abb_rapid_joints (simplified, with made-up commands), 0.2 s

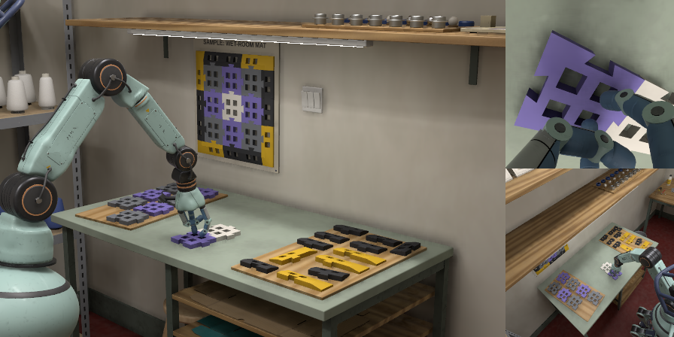R joints 21 24 109 12 26 -11, 462 -178 29, 19 -4 -98, 92 -33 20, 30, tips 0 29 102, 18 10 147, -18 10 147. Torso joints 195. Base. Camera -1364 -1417 749, 85 48 -23, 49 -87 0
MoveAbsJ [20.9,24.3,108.7,11.8,26.3,-10.6], v10, fine, tool0;
g_MoveTo 30.3;
Set_thumb [0.0,28.6,102.5];
Set_index [18.0,9.7,146.9];
Set_middle [-17.7,10.0,146.8];
Set_torso [194.7];
Set_base [0.0,0.0,0.0];

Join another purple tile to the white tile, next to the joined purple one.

MoveAbsJ [20.2,22.0,108.4,10.8,28.7,-10.0], v150, fine, tool0;
g_MoveTo 30.1;
Set_thumb [0.0,28.2,101.9];
Set_index [18.3,10.0,147.0];
Set_middle [-17.4,10.1,147.3];
